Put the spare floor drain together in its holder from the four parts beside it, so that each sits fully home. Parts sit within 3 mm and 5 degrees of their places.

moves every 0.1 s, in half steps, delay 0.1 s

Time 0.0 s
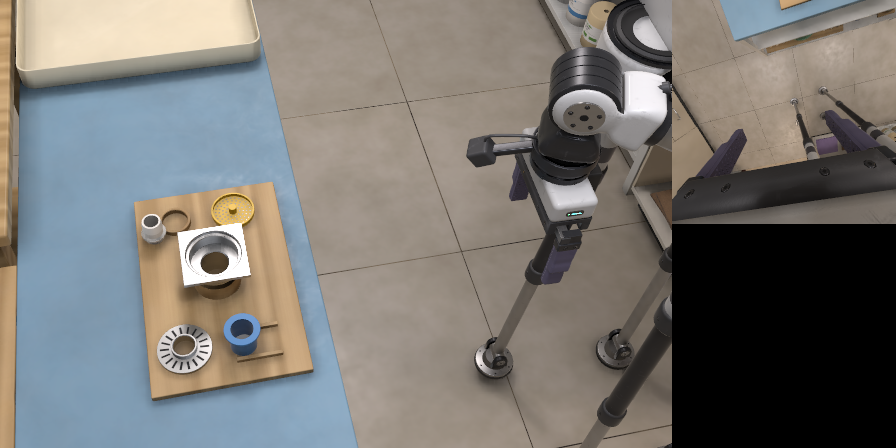C553 R565698395499600500483499598110e651666385

hold
B505500500
B518500500
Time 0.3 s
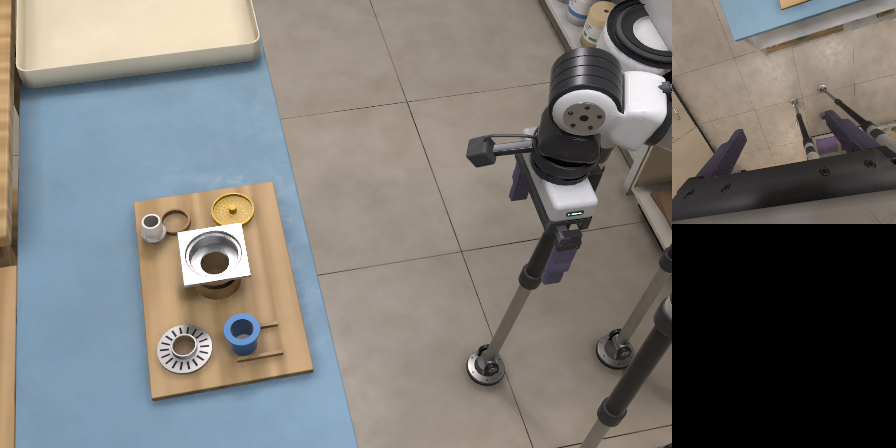C553 R565698395499600500483499598110e651666385

B534500500
B547500500
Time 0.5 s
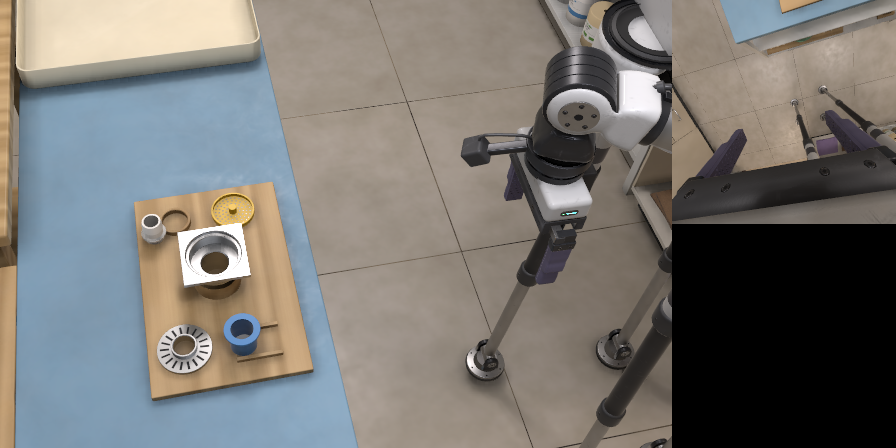C553 R562697394499600500483499598110e648666384

B550500500
B544500500
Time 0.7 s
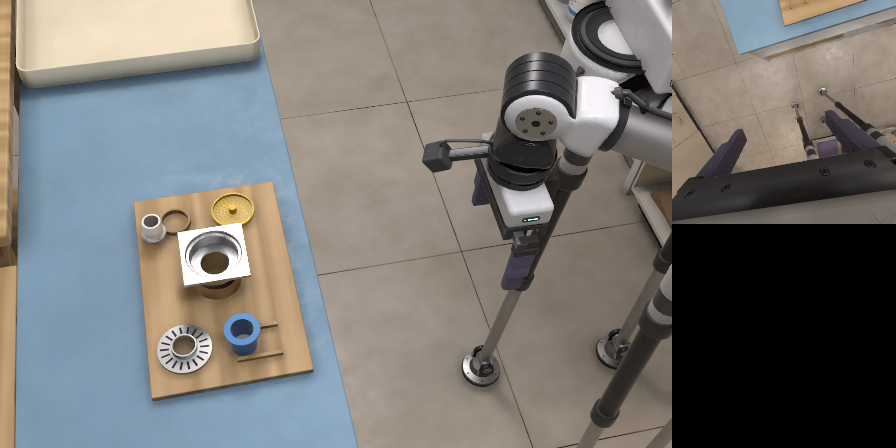C553 R550698392499600500483499598110e639666383

B530500500
hold
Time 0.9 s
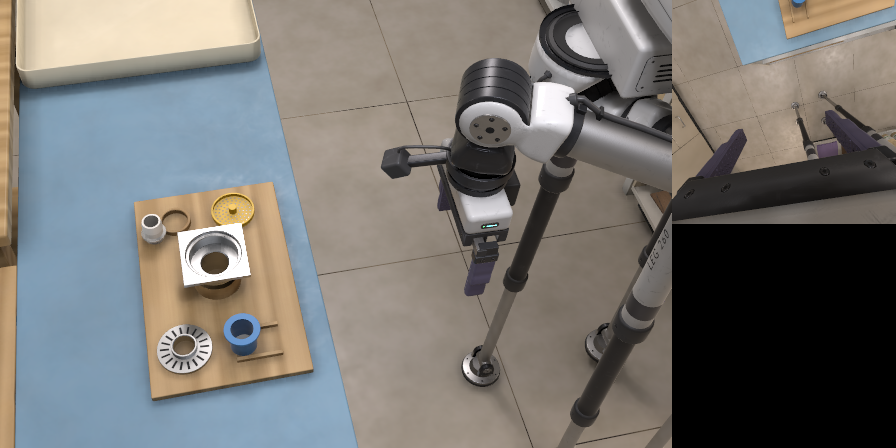C553 R541698391500600501483499598110e629666381

hold
hold
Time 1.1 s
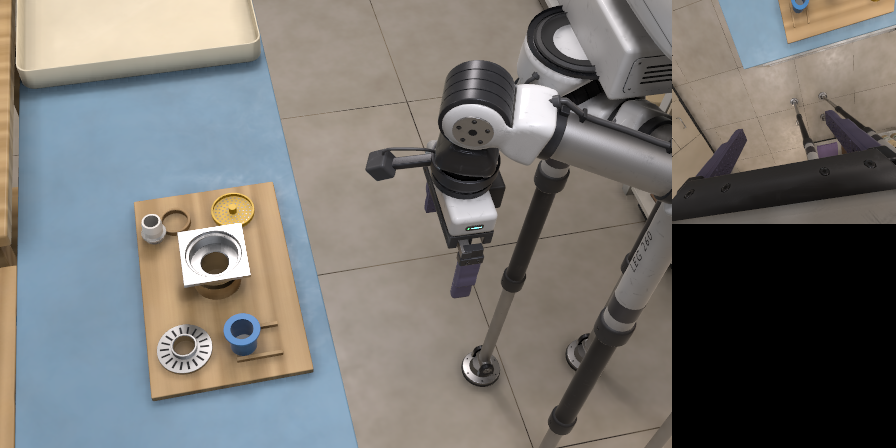C553 R539698390500600501483499598110e625666380

hold
hold
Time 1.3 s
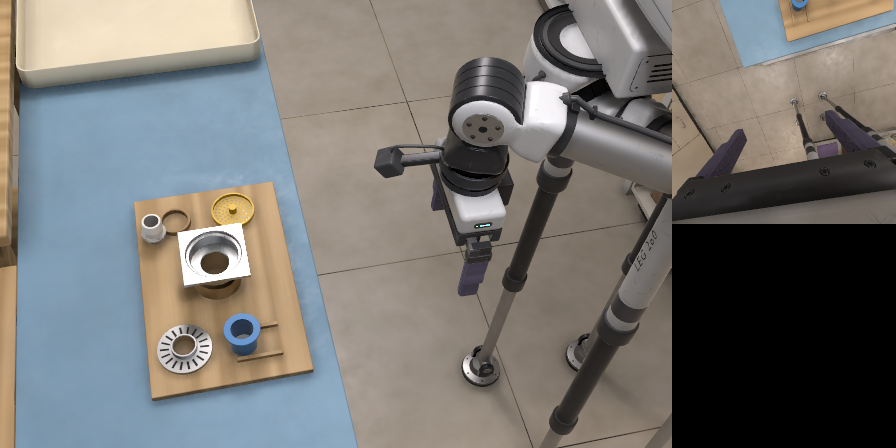C553 R541698390499600500483499598110e626666380

hold
hold
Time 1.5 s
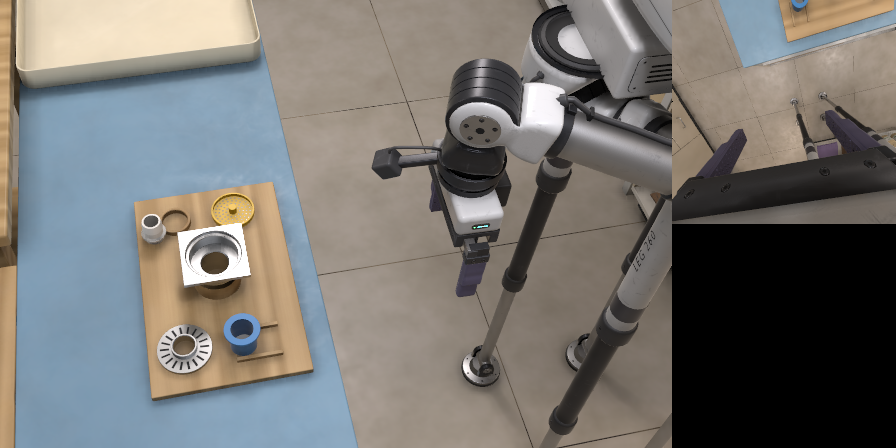C553 R541698390499600500483499598110e626666380

hold
hold
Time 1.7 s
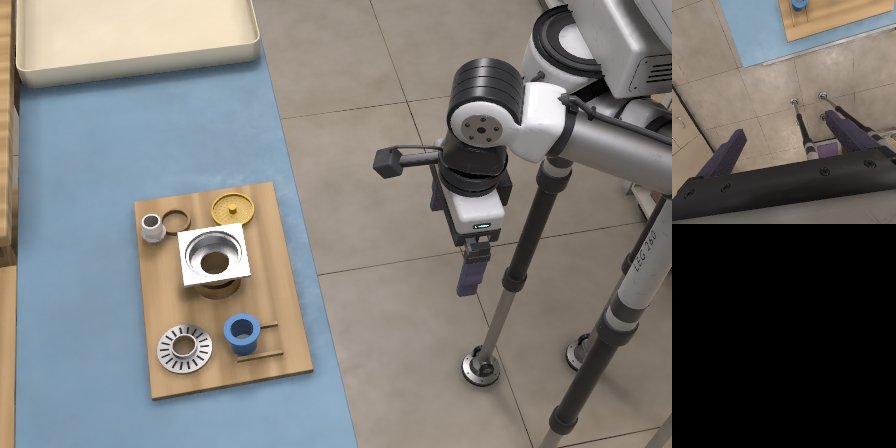C553 R541698390499600500483499598110e626666380

R485512503500500500460
R470526508500500500460
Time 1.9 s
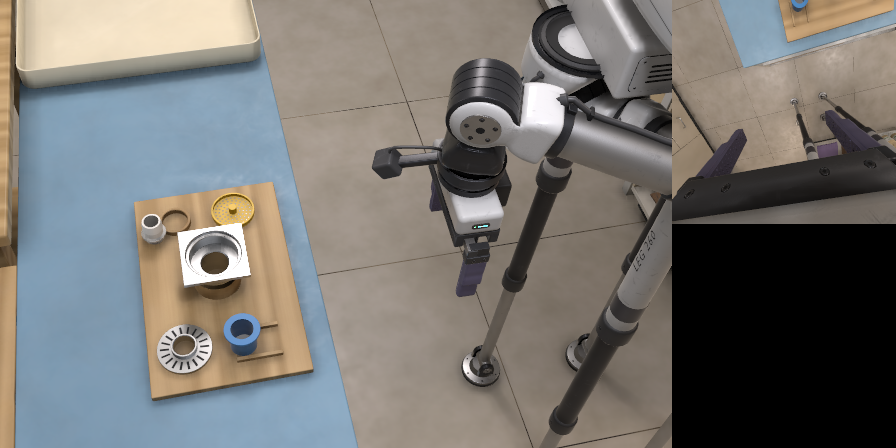C553 R540698390499600500482499598110e626666380

R448544513500500500460
R433558516500500500460
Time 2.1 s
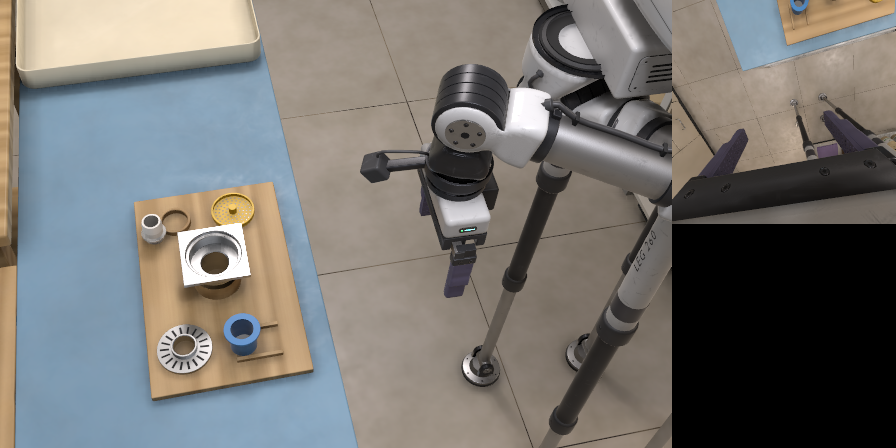C553 R535703392500600501482499598091e621667378

R424566518500500500460e430498473
R422568520500500500460e424498473
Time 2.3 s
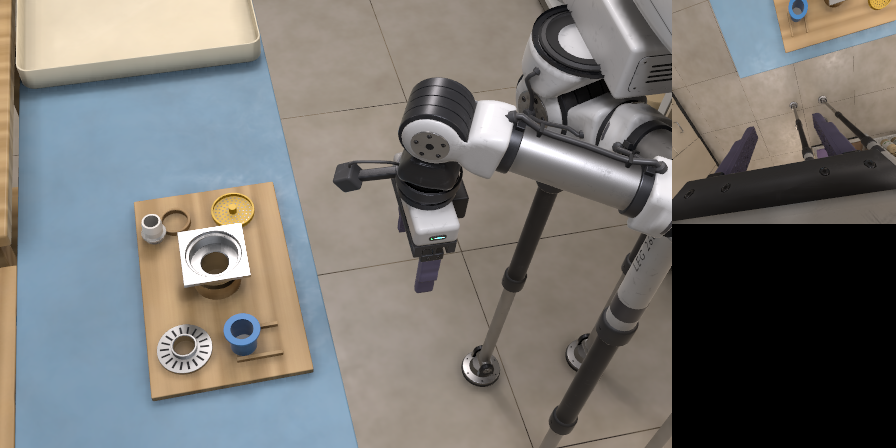C553 R529708393500600501483499598070e618667376

R420568520500500502460e420504474
R418568519500500502460e415510476
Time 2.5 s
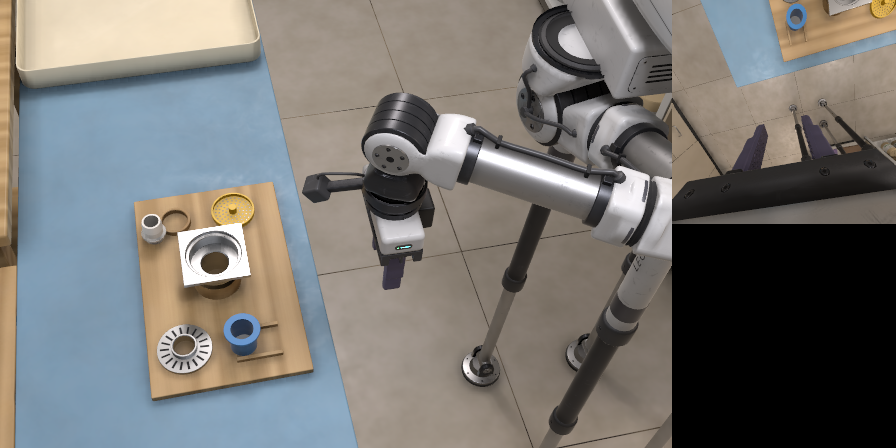C553 R521715395500600501483499598041e610666373

R418568519500500502466e412514479
R420568522e412518483
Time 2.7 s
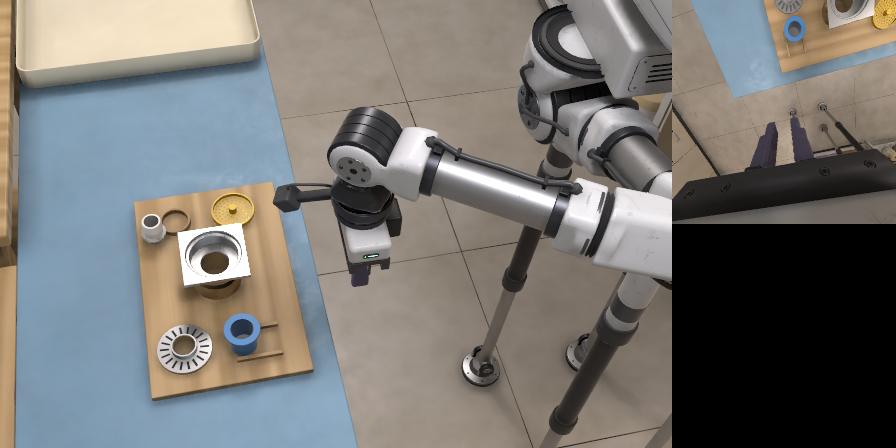C553 R512722397500600500483500598012e601667371

R420570520e411524487
R420572520e410528491
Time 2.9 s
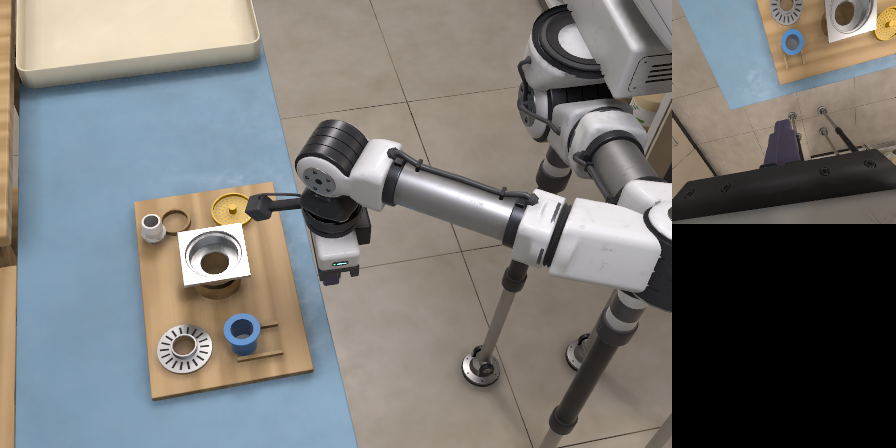C553 R504730399500600500483500599000e591669369

R420572518
R422574518
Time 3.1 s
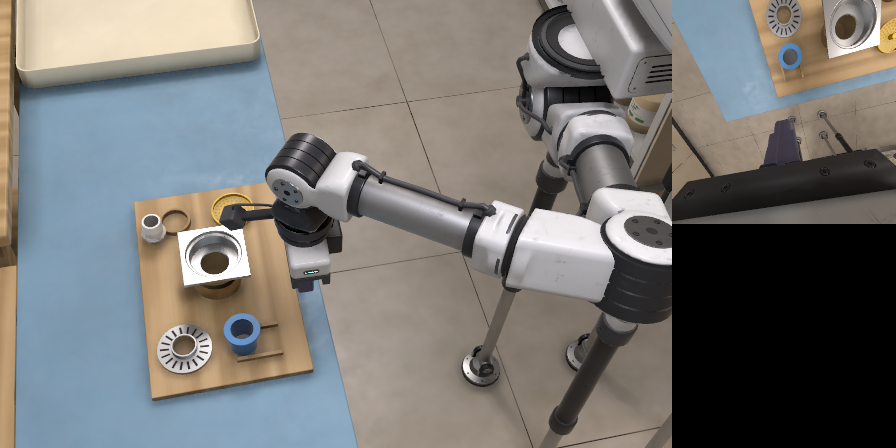C553 R496737401500600500483500599000e582672368

R427576517
R431580518e423538506
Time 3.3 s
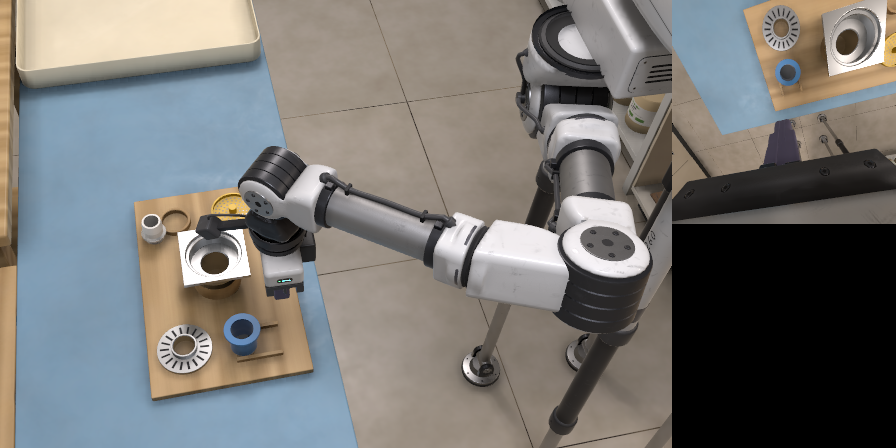C553 R488745403500600500483500599000e573676367

R435582515
R442580512
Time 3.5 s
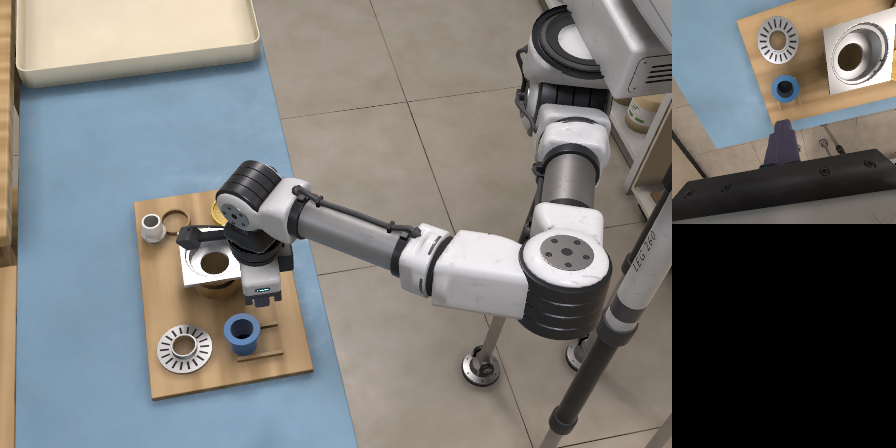C553 R480756405500600500483500599000e561682368

R459566510
R474550507
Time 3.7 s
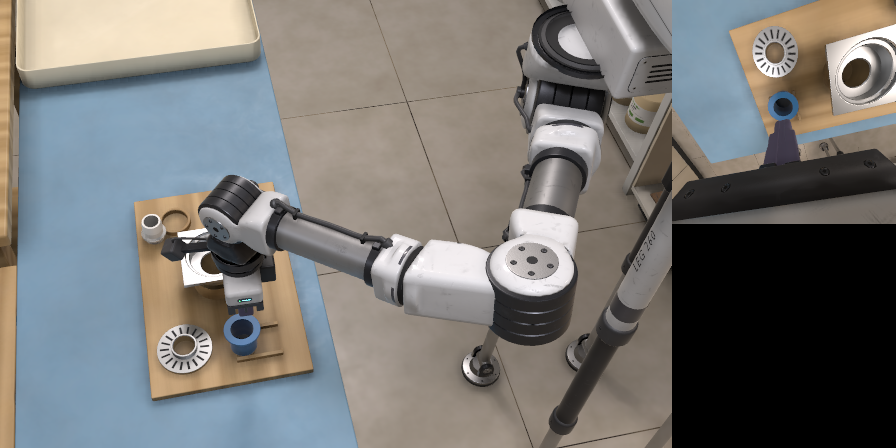C553 R476762406500600500483500599000e557685369

R487526501
hold
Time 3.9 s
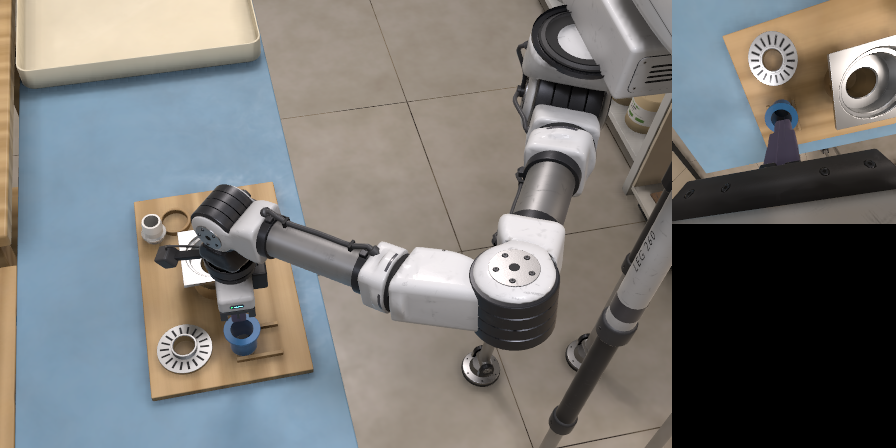C553 R474766407500600500483500599000e554688369

hold
hold
R503516497
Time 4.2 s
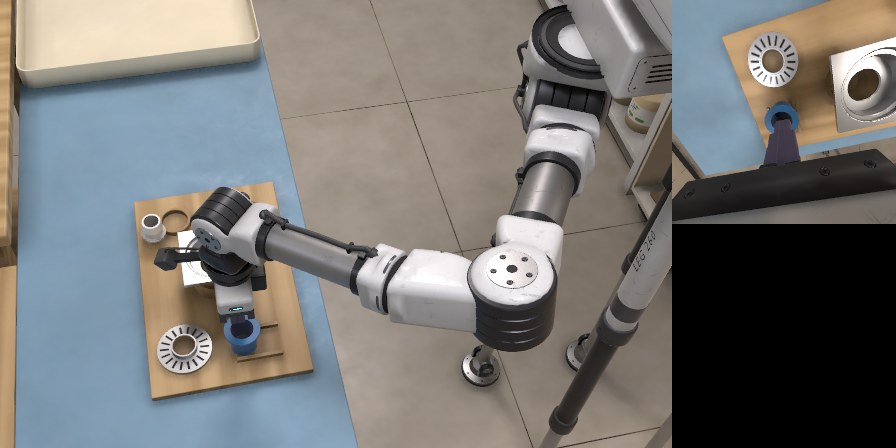C553 R474766406500600500483500599000e554689369

R508532493e505510497
R507542495e498514500
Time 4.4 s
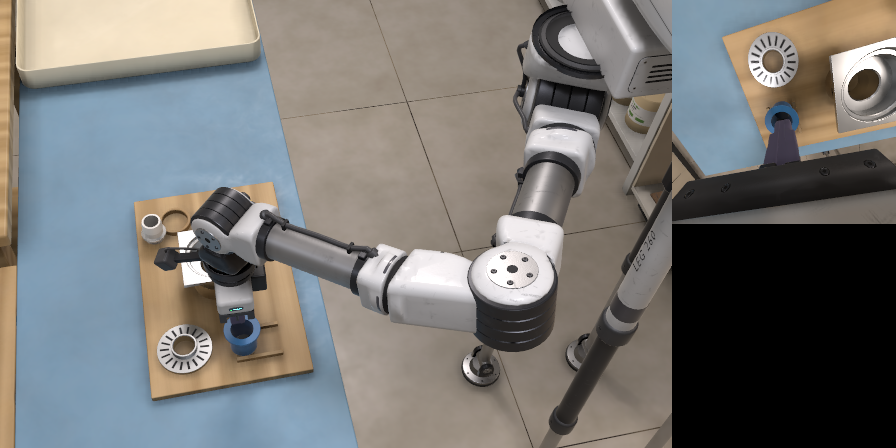C553 R474767406500600500483500599000e554690369

R502538498
R500530500
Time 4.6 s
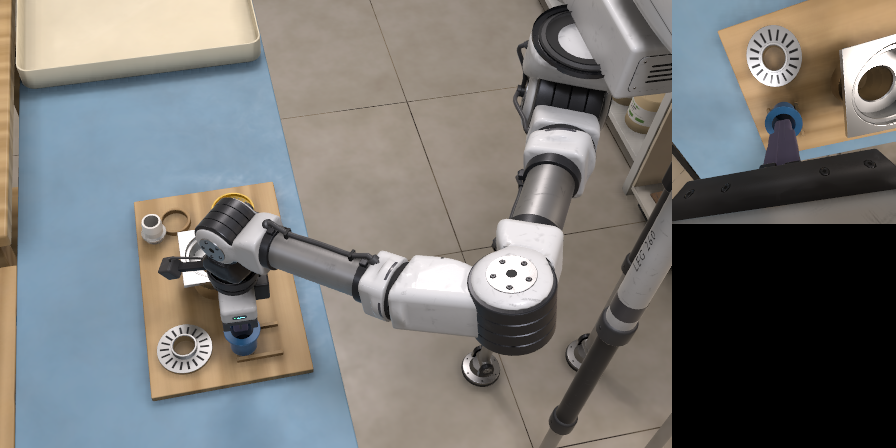C553 R475772406500600500483500599000e554691369

R500522500500500500511
R500512500
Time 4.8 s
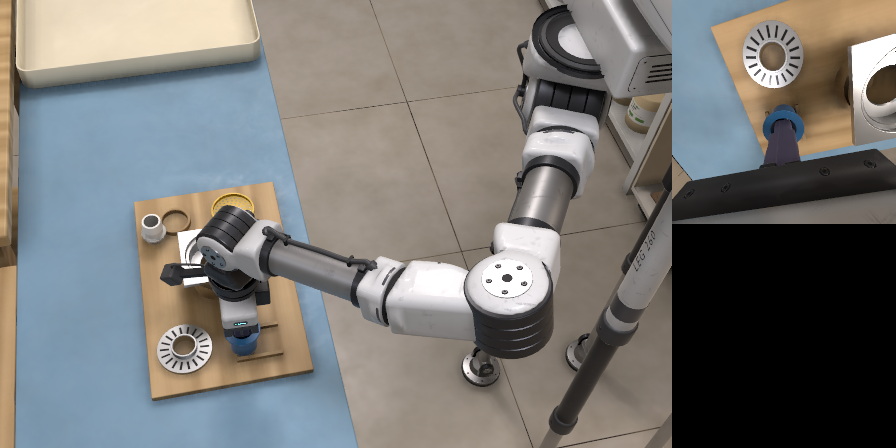C553 R475775406500600500483500599000e554693369

hold
hold
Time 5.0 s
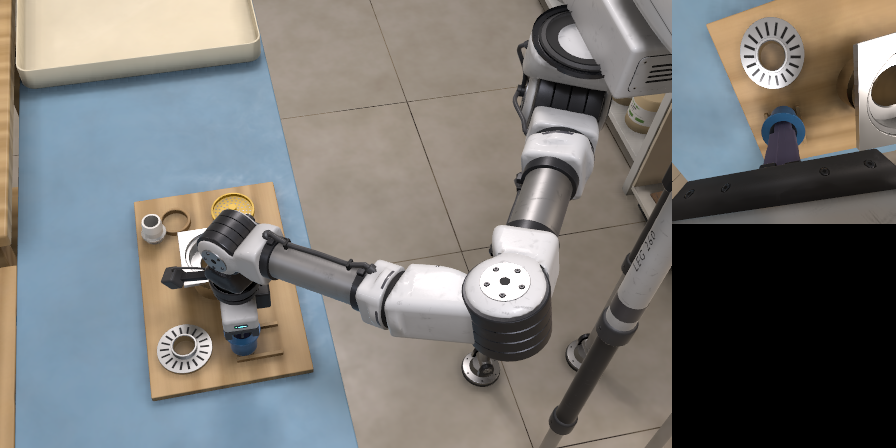C553 R475777406500600500483500599000e553694369

hold
hold
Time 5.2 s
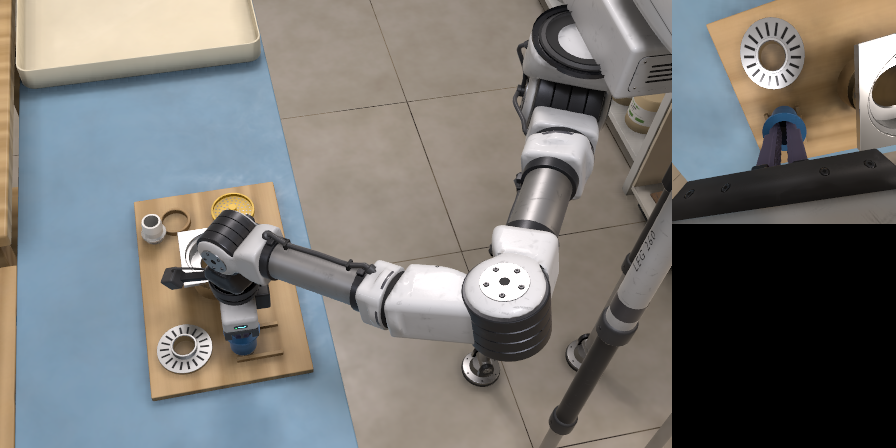C553 R475777406500600500483500599009e553694369

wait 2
R500484500
R500464502
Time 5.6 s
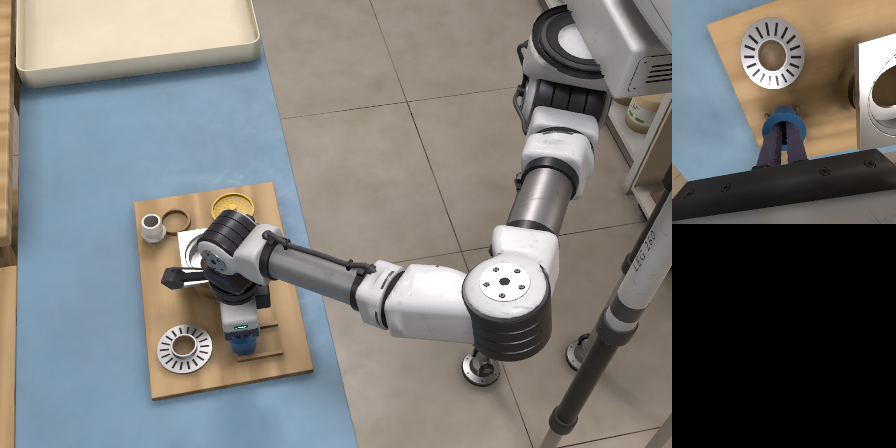C553 R475777406500600500483500599009e554694369

R498440508
R494426517e494458507
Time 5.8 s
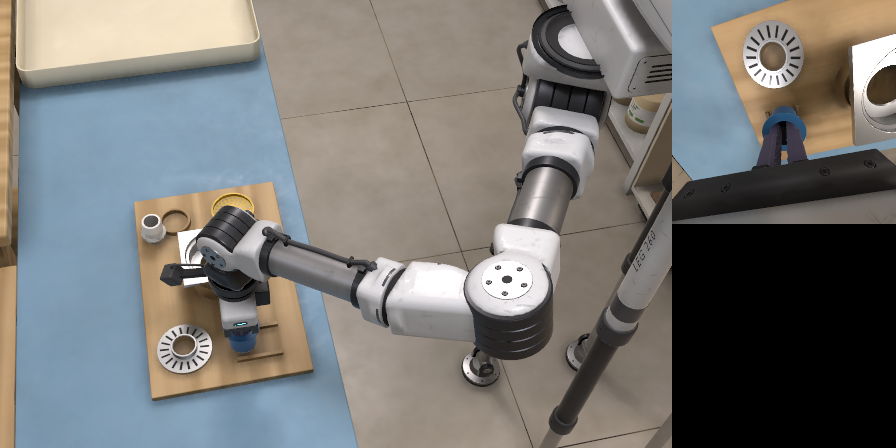C553 R475773406500600500483500599009e554692369

R487420534e483454513
R480426553e467460519
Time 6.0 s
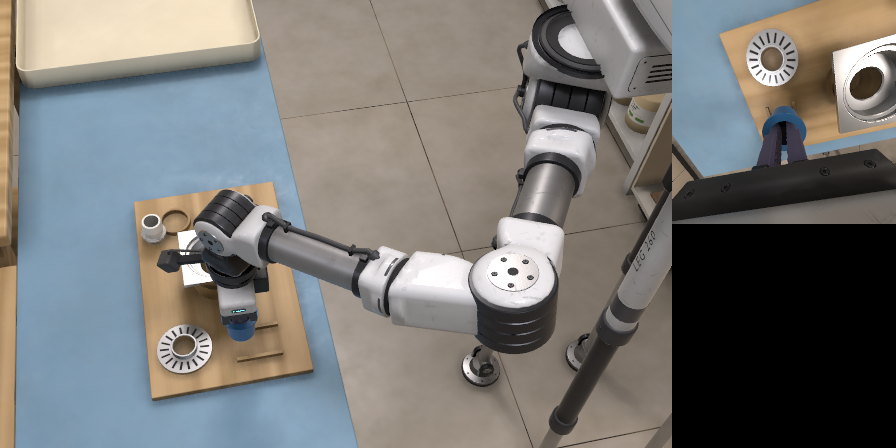C553 R474766407500600500483500598009e554688369

R475444570500500498500e454472525
R469462579e442482530
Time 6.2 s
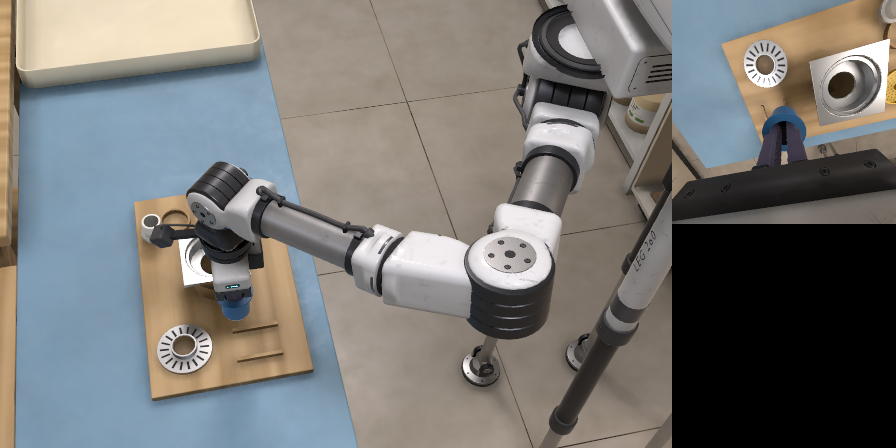C553 R472758412500600500483500598009e551684371

R468482583e437494534
R470496582e439496536
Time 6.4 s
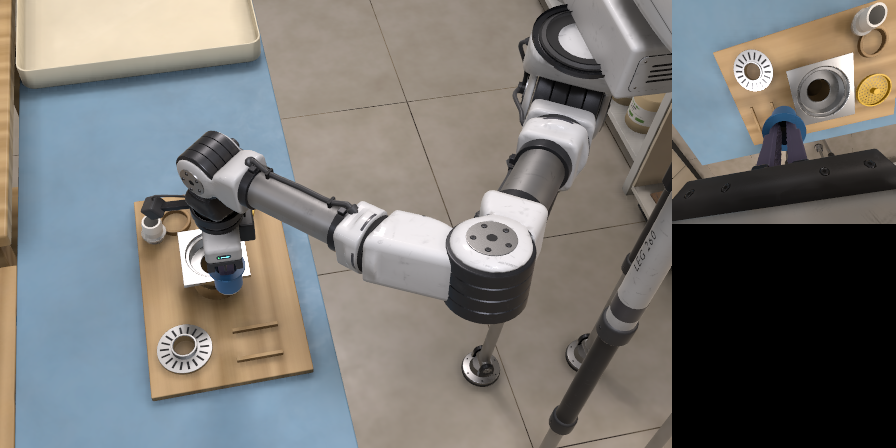C553 R469753420500600500483500598009e545682374

R476504564
R484506546
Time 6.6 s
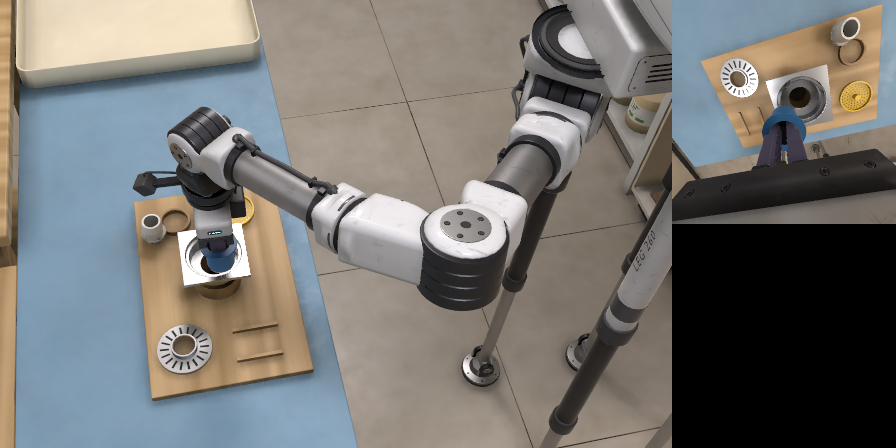C553 R465753429500600500483500598009e538682378

R491506523
hold
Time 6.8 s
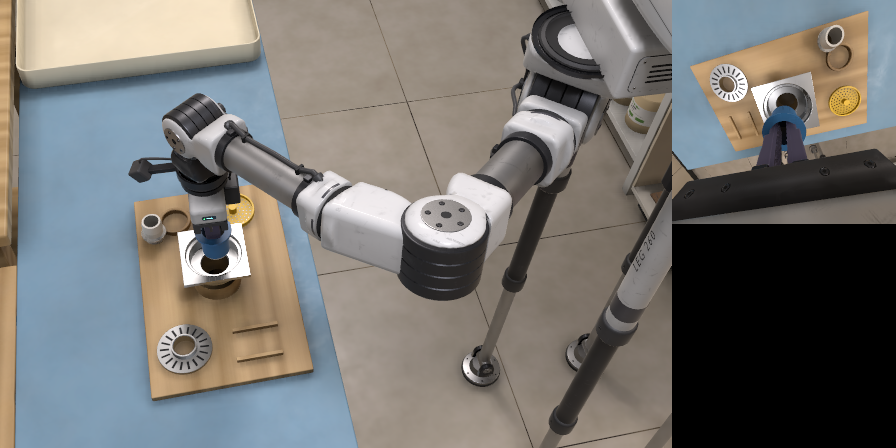C553 R464753434501600500483500598009e535682380

R500500500
hold
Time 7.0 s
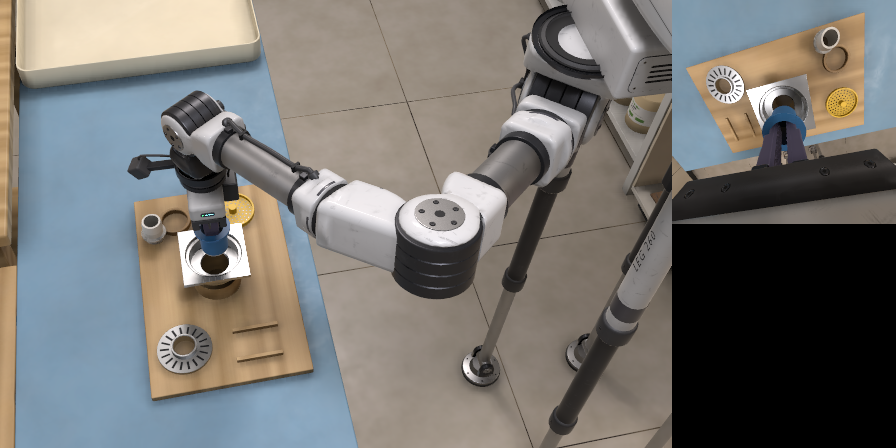C553 R463754435500600500483500598009e534682381

hold
hold
R496530499
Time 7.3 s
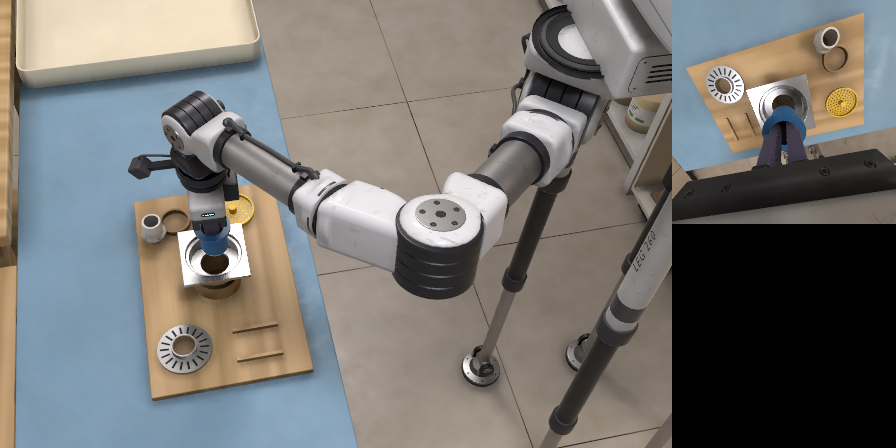C553 R463754435500600500483500598009e534682381

R492556500
R492560500
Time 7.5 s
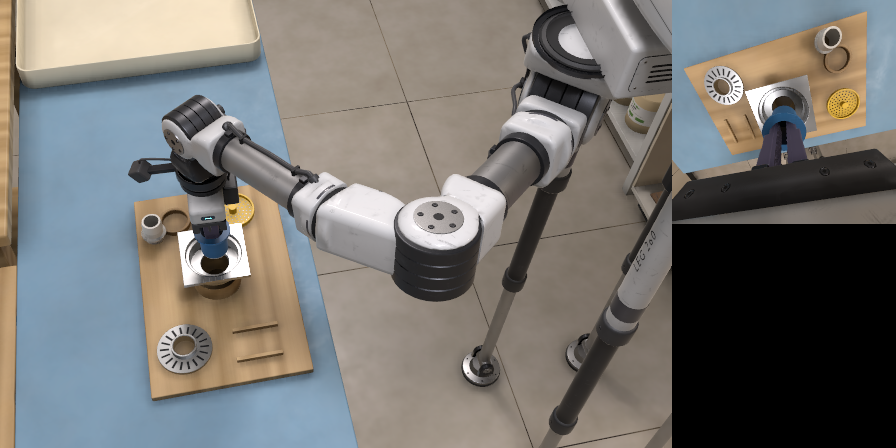C553 R463758435500600500483500598009e534683381

R496544499e496518499
R500540500e496514501
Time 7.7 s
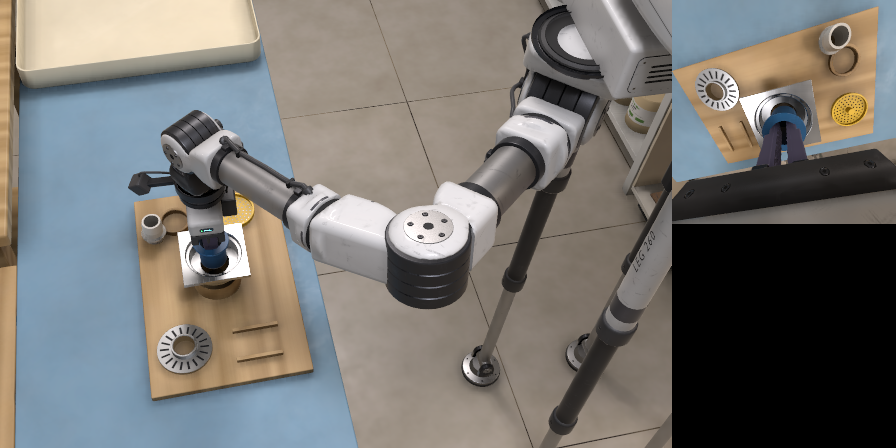C553 R462763435501600500483500598009e532687381

R500542500
R500544500
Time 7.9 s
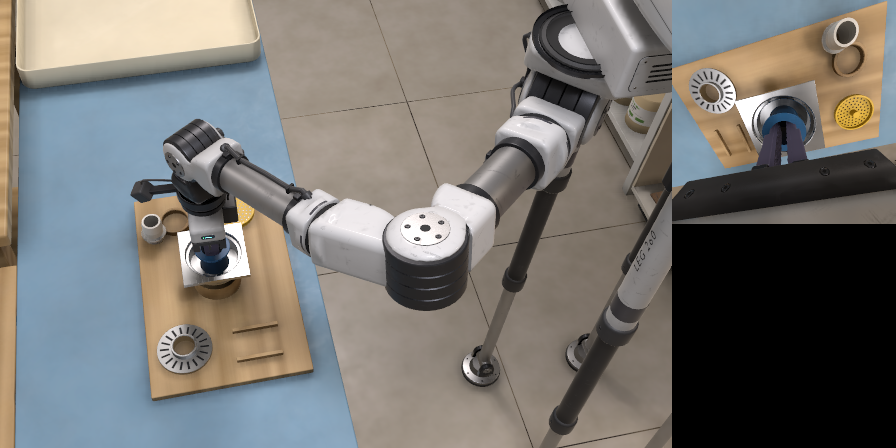C553 R462768435500600500483500598009e532689381

R500540500
R500532500
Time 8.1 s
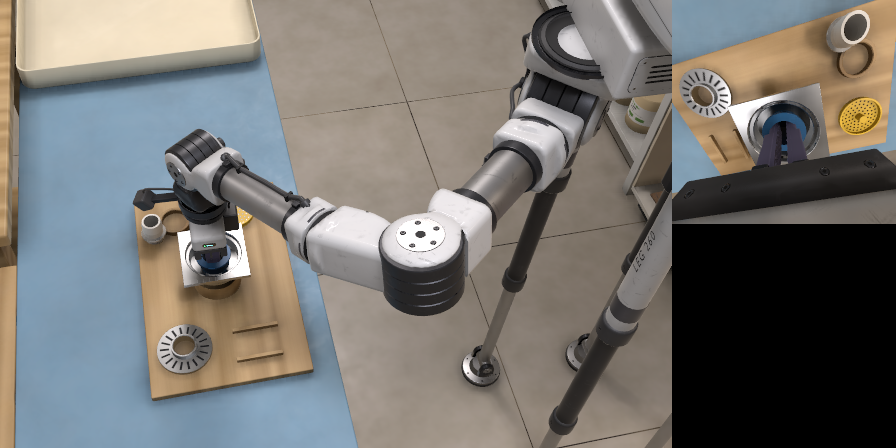C553 R462773435501600500483500598009e531693381

R500524500
R500514500
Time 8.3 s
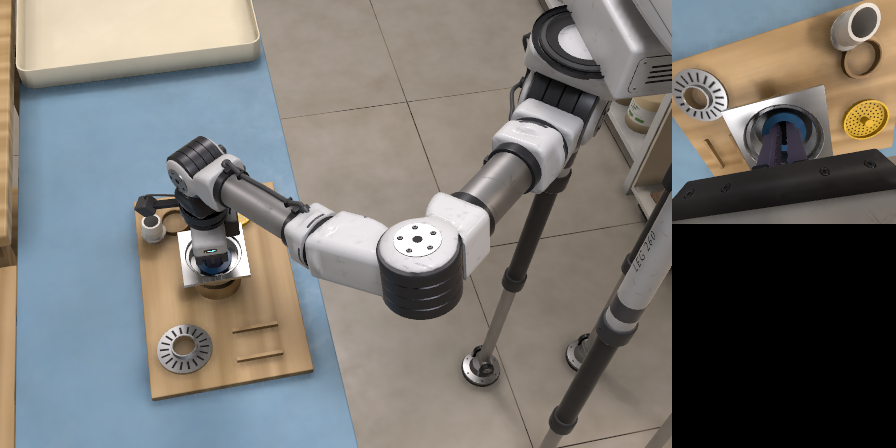C553 R462775435500600500483500598009e531694381

hold
hold
R500504500500500500495
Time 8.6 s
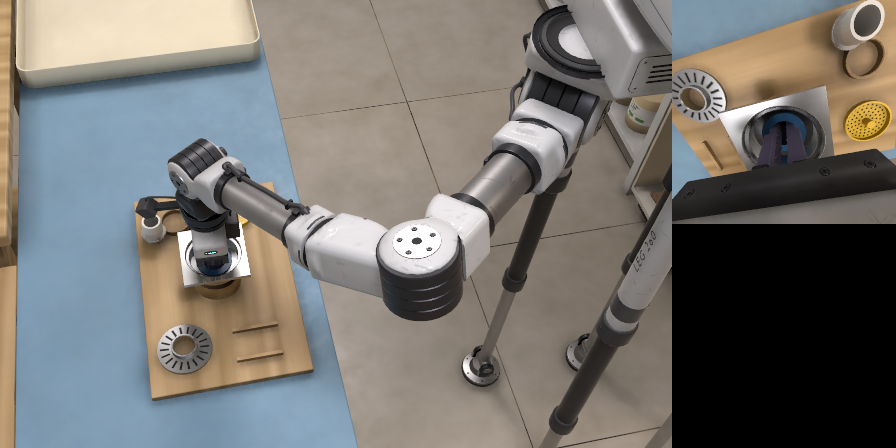C553 R462776435500600500483500598009e531694381

R500504500500500500495
R500504500500500500495
hold
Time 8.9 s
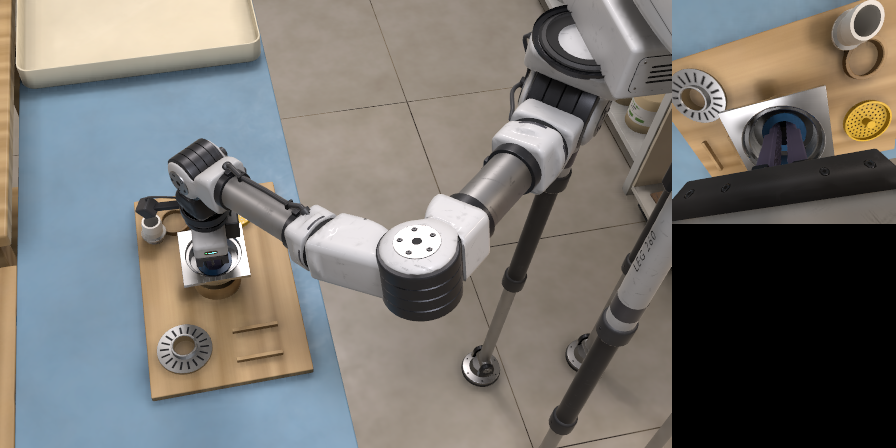C553 R462776435500600500483500598005e531694381

hold
hold
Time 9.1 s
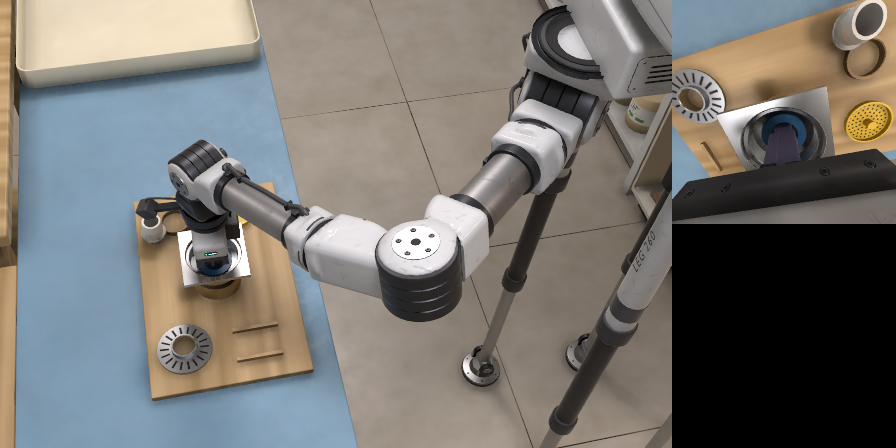C553 R462776435500600500483500598000e531695381

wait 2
R500480500
R500458502e504472499
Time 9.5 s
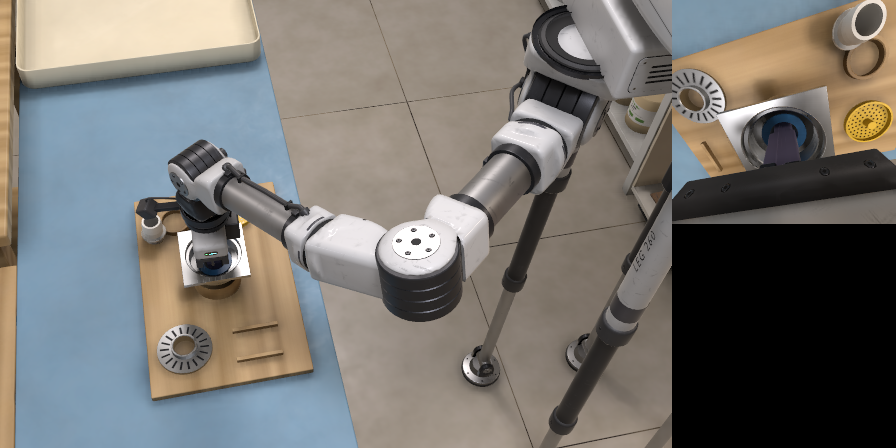C553 R462776435500600500483500598000e531695381

R500434510e501456504
R503426525500500500530
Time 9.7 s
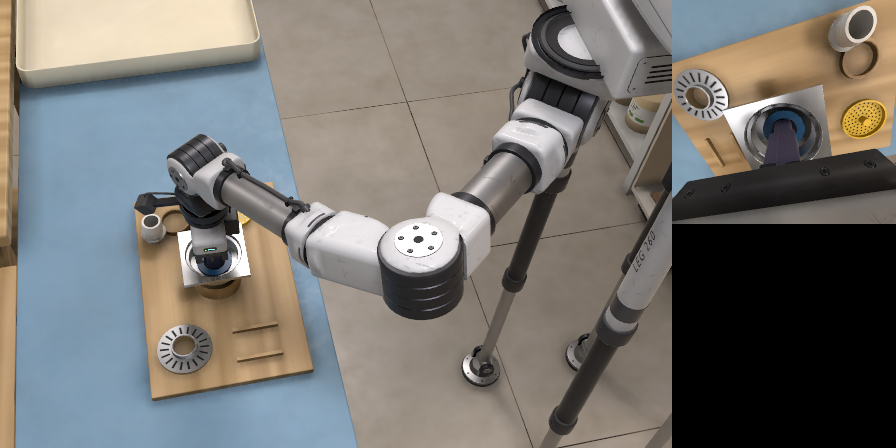C553 R462772435500600500483500598000e531692381

R504446556
R506480585
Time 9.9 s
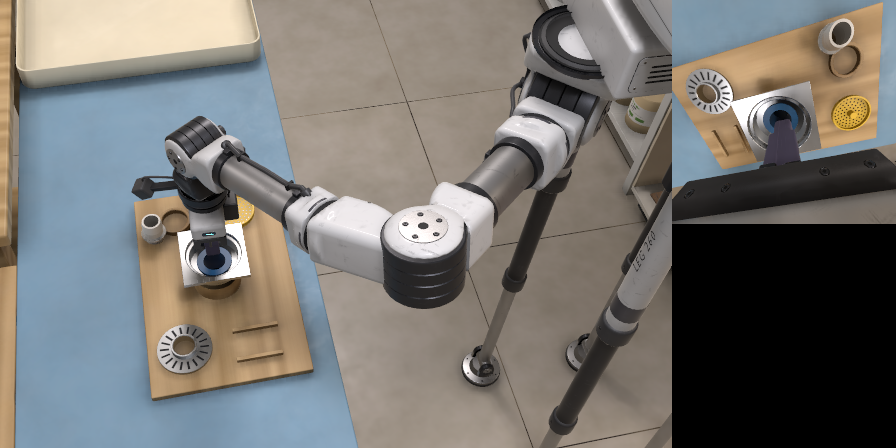C553 R462765437500600500483500598000e531687382

R509516600e448506544
R507536600e444512549
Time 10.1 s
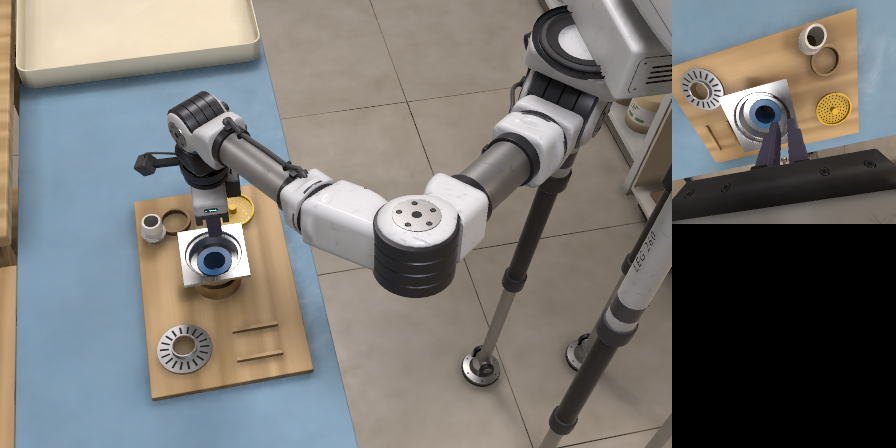C553 R463762446500600500483500598018e527687385

R507552590
R506558577
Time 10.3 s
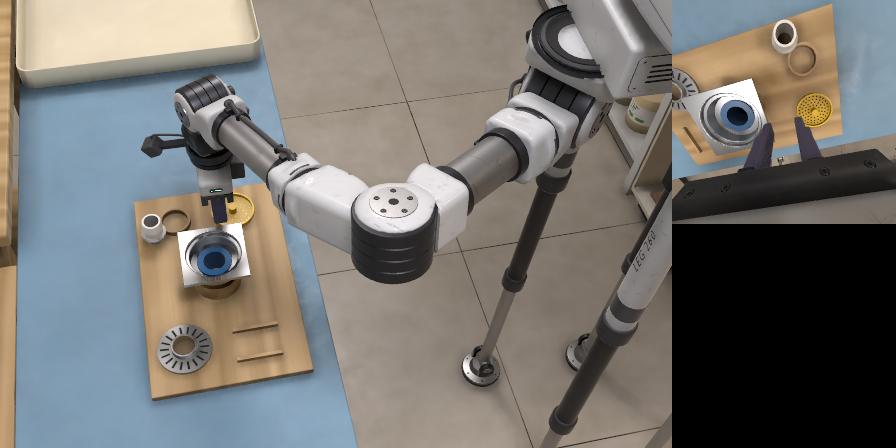C553 R463765456500600500483500598030e522688390

R505554554
R503542533
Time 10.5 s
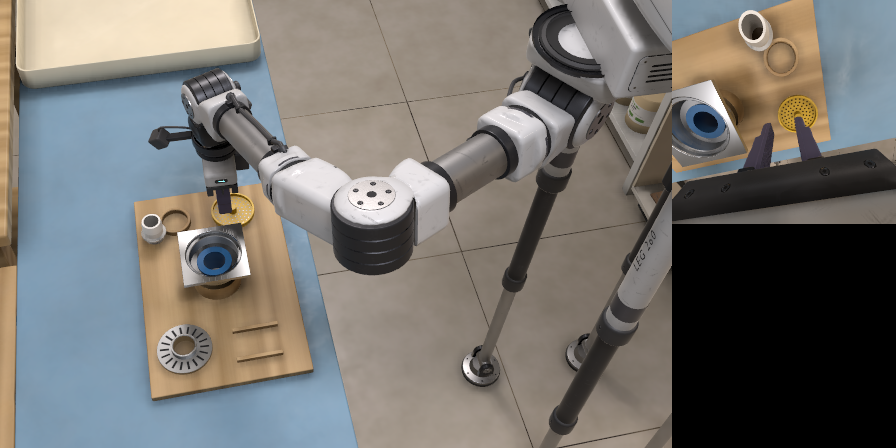C553 R464771464500600500483500598030e517691395

R501524515
hold
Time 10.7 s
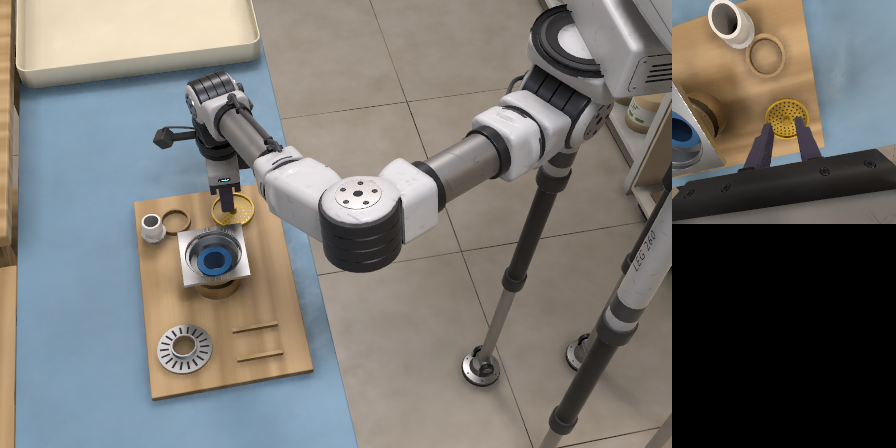C553 R464776468500600500483500598030e514694397

hold
R500500500
